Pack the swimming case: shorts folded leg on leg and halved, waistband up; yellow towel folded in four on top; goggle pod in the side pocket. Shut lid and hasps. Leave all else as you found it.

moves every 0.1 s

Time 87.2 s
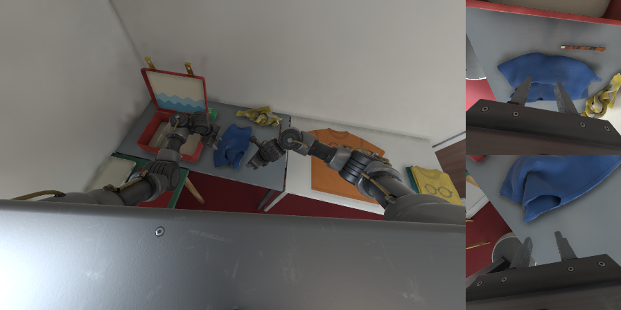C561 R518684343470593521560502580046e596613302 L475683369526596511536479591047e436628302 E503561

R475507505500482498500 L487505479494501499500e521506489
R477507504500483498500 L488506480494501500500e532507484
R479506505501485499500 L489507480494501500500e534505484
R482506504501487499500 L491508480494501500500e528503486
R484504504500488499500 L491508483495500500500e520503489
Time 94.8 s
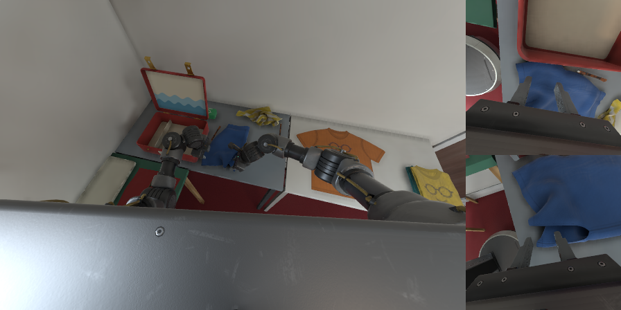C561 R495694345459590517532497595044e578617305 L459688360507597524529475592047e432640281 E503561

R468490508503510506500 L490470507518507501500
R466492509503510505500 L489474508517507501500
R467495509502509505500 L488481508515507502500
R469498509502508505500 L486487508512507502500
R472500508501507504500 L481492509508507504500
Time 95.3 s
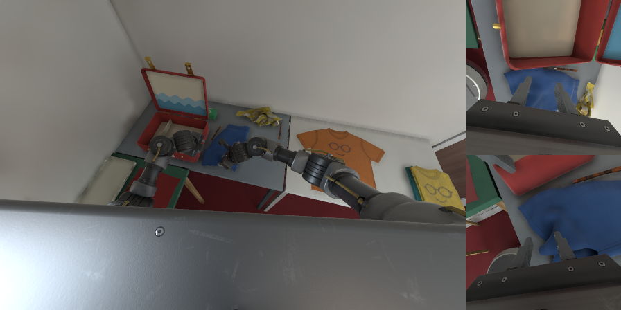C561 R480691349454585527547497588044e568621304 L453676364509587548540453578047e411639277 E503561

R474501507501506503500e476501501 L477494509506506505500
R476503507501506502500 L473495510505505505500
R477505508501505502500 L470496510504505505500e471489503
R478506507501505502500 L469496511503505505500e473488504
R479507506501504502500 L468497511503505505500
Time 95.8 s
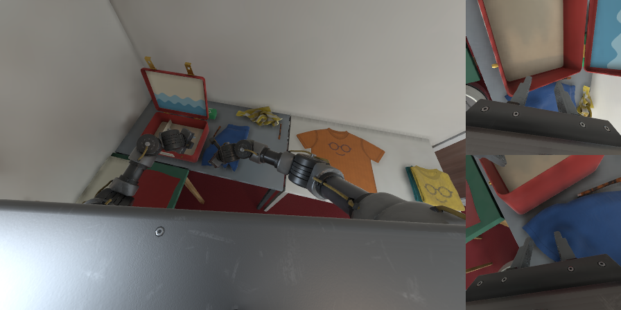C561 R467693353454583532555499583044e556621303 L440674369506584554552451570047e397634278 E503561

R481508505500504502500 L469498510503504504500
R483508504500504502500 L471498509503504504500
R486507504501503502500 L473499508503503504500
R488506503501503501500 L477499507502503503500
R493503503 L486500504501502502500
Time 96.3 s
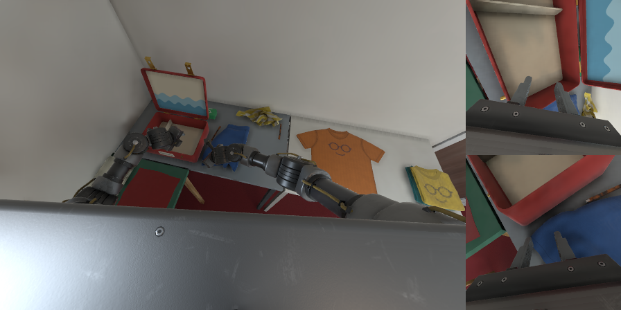C561 R459696355453581536560500580044e546621302 L426673373504581558559451564047e387629278 E503561

R497502501
hold
hold
hold
hold
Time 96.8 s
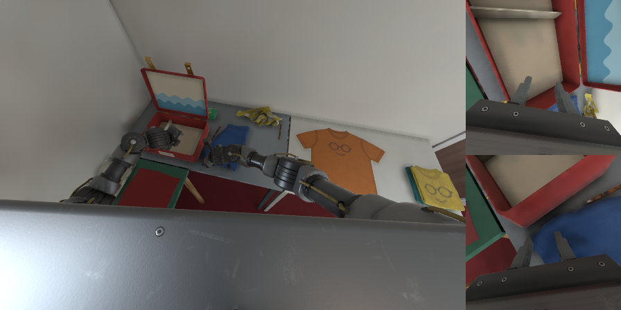C561 R458697356454581536561500579044e544621301 L425673374504581558560452564047e386629278 E503561

R500502501
R500504501
R500507501
R500508501
R500509502
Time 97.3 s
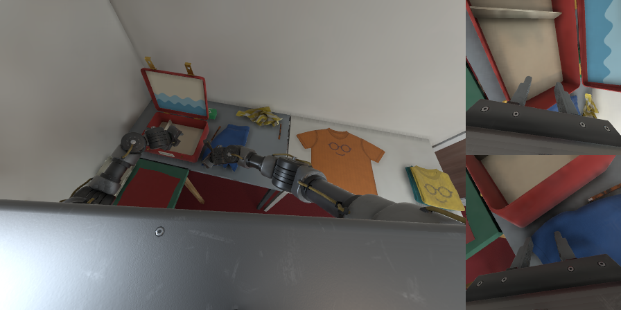C561 R458700356454581536561500579044e543621301 L425673374504581558560452564047e386629278 E503561

R500509502
R500508501
R501506501
hold
R501503500
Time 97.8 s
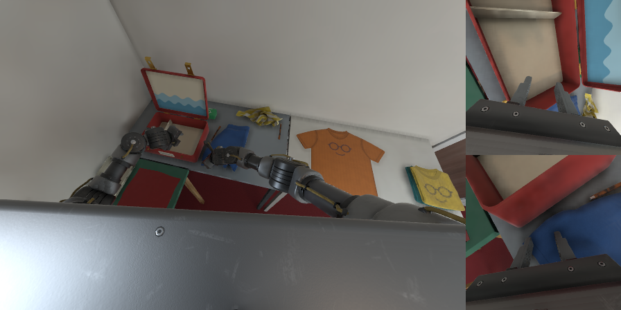C561 R458702357453581536561500579044e540621301 L425673374504581558560451564047e386629278 E503561

R501503500500500500500
hold
hold
R502503502500500500490
R504503504500500500490
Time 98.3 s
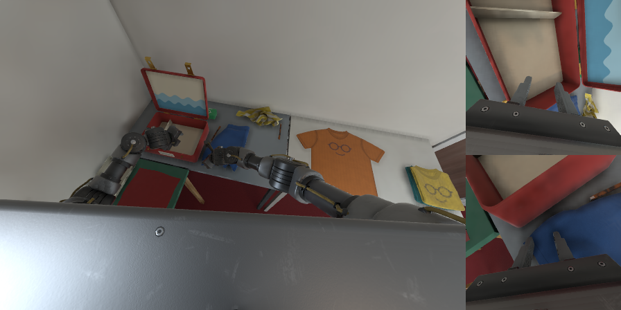C561 R458702358453580536561500579034e540621301 L425673374504581558560451564047e386629278 E503561

R504503504499500499490
hold
hold
hold
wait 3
R503503503500500500490
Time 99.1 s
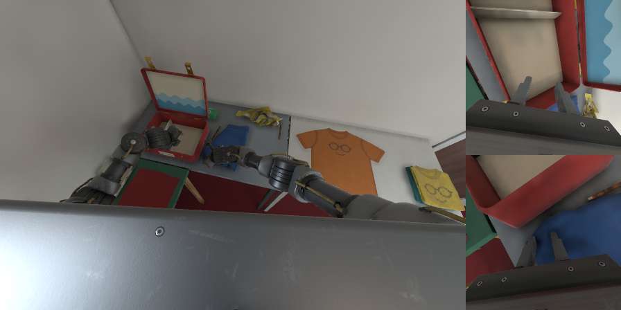C561 R459702358453581536561500580030e540620301 L425673374504581558560451564047e386629278 E503561

R505503505500500500490
R505503505500501499490
R503503502500501499490
hold
hold
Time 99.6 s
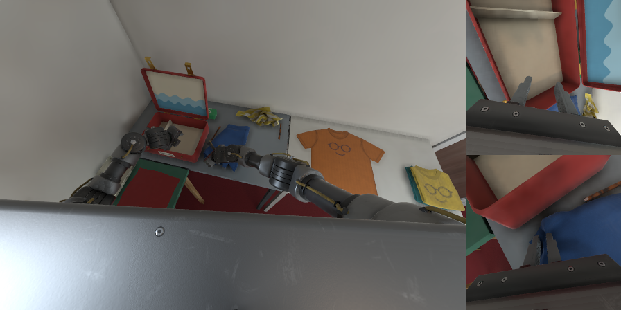C561 R460702360453580536561500579013e540620301 L425673374504581558560451564047e386629278 E503561

hold
hold
R502503501499500500493
R503503503499500500493
hold
R503503502500500499500
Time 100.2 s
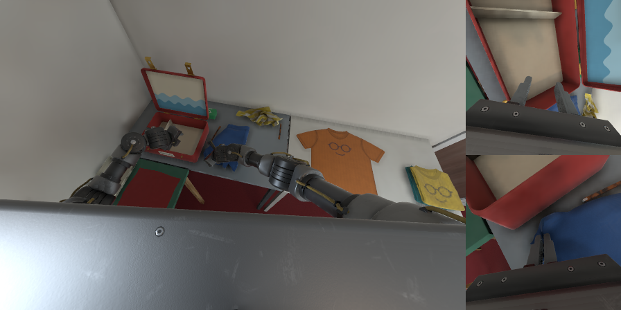C561 R460702360453581536561500579005e540620302 L425673374504581558560451564047e386629278 E503561

hold
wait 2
R503496500
R505489499
R506482499
R506478498
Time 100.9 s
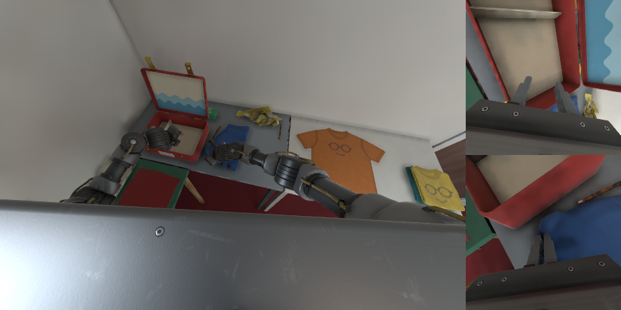C561 R462698360453581536561500579005e545620302 L425673374504581558560452564047e386629277 E503561

R508478498501500499500e521498507
R509478497
R512478497502501498500
R514476498502501498500
R517475497502501498500
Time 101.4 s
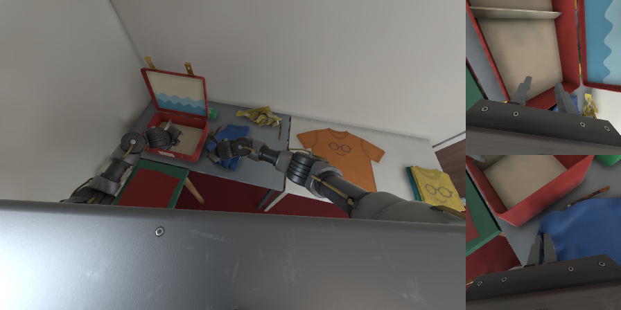C561 R468686358456581539562496579005e556620304 L425673374504581558560451564047e386629278 E503561

R519476497502501498500
R522478496503501498500
R523480496503501498500
R525484495502501497500
R524487495501501497500e521497501
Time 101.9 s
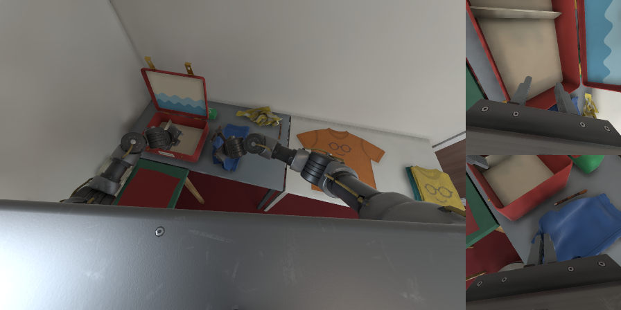C561 R479676356460581543563490577005e568620305 L425673374504581558560451564047e386629278 E503561

R525489496501501496500
R526490496500501496500
R527492495499501496500
R527492495499501496500
R526493495499501496500
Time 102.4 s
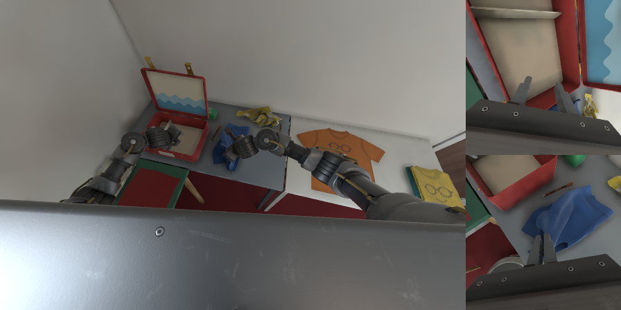C561 R492671354466584543563486576005e577619304 L425673374504581558560451564047e386629278 E503561

R526494496499501496500
R525496496499500497500
R524497496500500497500
R522498496499501497500
R521498496499501497500e512495500
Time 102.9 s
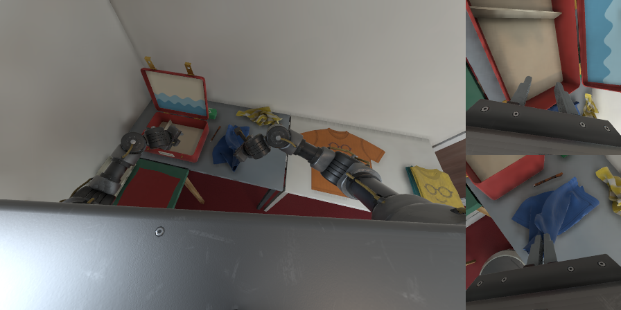C561 R504670352471586542563484576005e584618303 L425673374504581558560452564047e386629278 E503561

R519498497e512495500
R516499497500500498500e511496500
R510500498
R504500499500500499500
hold
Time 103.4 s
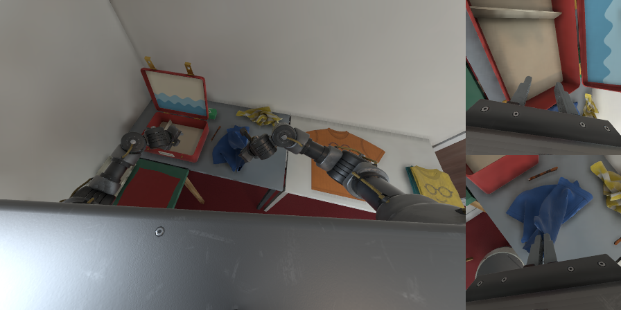C561 R509669351473586542563483576005e589616303 L425673374504581558560452564047e386629278 E503561

hold
hold
hold
L508500497499499499460e502500501
L517500494498499497460
R500500500 L524500492497498496460
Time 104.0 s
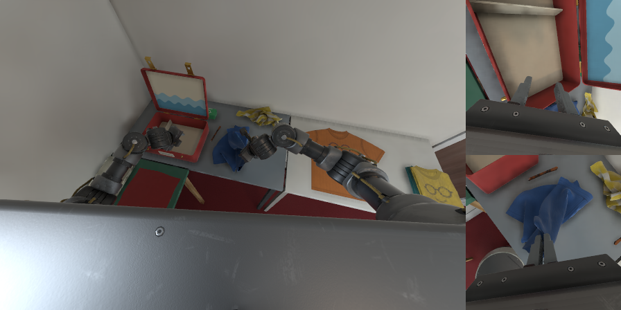C561 R509669351473587542563483576005e589616303 L428673373505582557559451565040e387629278 E503561

L526500492497498496460
L529501490496498495500
L531501489496498494500
L532502488495498494500
L533502487494497494500e529510505
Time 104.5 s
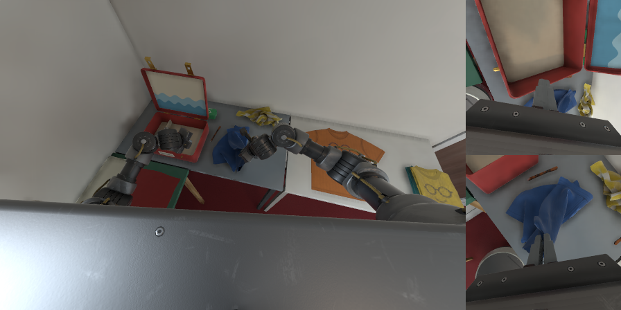C561 R509670351473587542563483576005e589616303 L442674368510585552552451570000e399634279 E503561

L532503487493496494500
L532505487493495495500
L531509487491494496500e549512500
L530512486490492496500e559513495
L529517485489492496500e557511491
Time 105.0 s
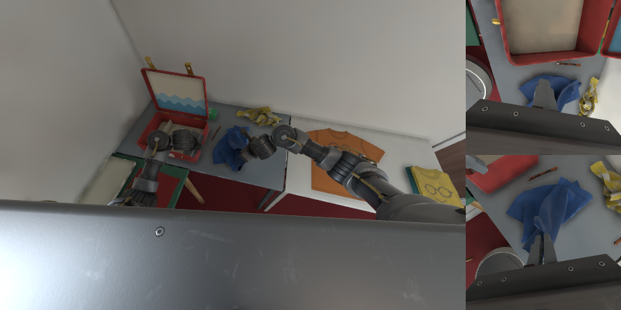C561 R509669351473587542563483576005e589616303 L457677361514590541540457581000e420640279 E503561

L526520485489492497500e542507490
L523523486489492498500e527503493
L519524489490492498500
L516525492492493499500
L513526493494495500500
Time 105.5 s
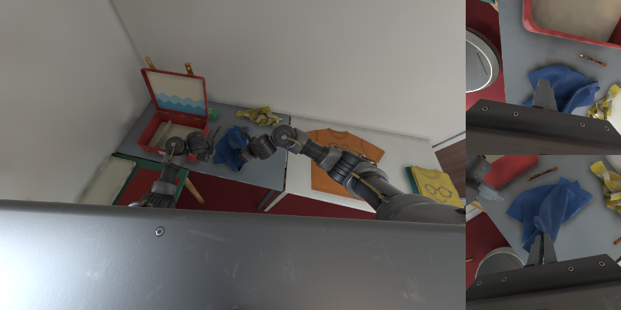C561 R509669351473587542563483576005e589616303 L468688355513596527527471592000e432641277 E503561

L509528494495496501500
L506529496496497501500
L503528498
L501525500
L499516500500500500500
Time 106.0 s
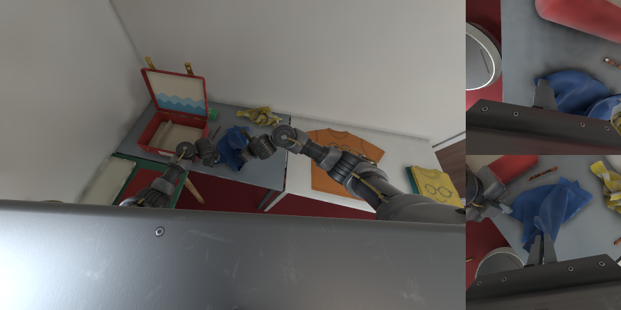C561 R509669351473587542563483576005e589616303 L471702354511597521524477594000e426640280 E503561

hold
hold
hold
hold
L498502498500502501500
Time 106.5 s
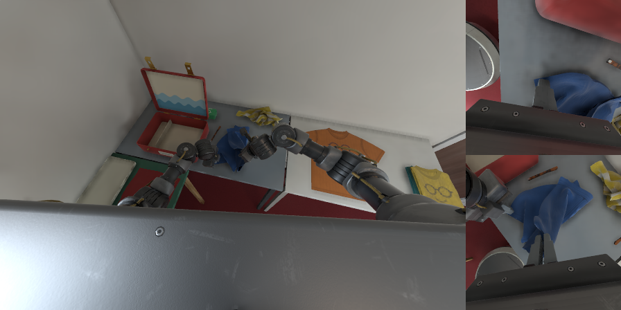C561 R509669351473587542563483576005e589616303 L471703354511597522524476594000e425640281 E503561

L496502498500505501500e494499503
L493502497500508501500
L492502498500509501500
L491502497500510502500
L490502497501511503500
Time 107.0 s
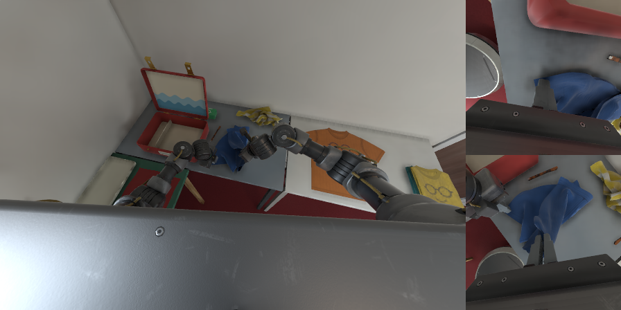C561 R509669351473587542563483576005e589616303 L468703353511597521537476590000e422639282 E503561

L490502497501512503500
L490502497501512502500
L490502498500511502500
L490502498500510502500
L492502498500509502500
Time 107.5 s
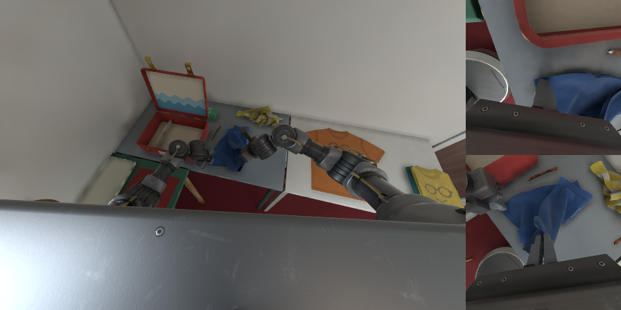C561 R509669351473587542563483576005e589616303 L464703352512597520553476581000e418638283 E503561

L494502498501507501500
L496502498500504501500
hold
hold
hold
hold
